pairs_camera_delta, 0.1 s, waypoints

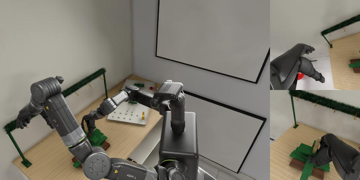R -277 239 1099, -22 94 25, -83 -31 47, 22, tips 15 21 124, 15 73 125, 7 43 74, -10 40 64, -21 39 58. L -387 138 771, 2 82 58, 98 11 -19, 96, tips 15 12 123, 21 -106 124, 4 -106 125, -13 -107 122, -28 -104 102. Base. Camera 1031, -2 -81 -58

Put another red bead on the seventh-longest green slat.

R: position x=+8 y=-19 z=+2 grip=+1 thumb thumb_x=+0 thumb_y=+0 thumb_z=+0 index index_x=+0 index_y=-1 index_z=+0 middle middle_x=+0 middle_y=+0 middle_z=+0 ring ring_x=+0 ring_y=+0 ring_z=+1 little little_x=+0 little_y=+0 little_z=+2 | L: position x=+0 y=+0 z=+0 rotation rx=+0.1 ry=-0.1 rz=+0.1 | base forward=+1 left=+0 turn_left=+0.0
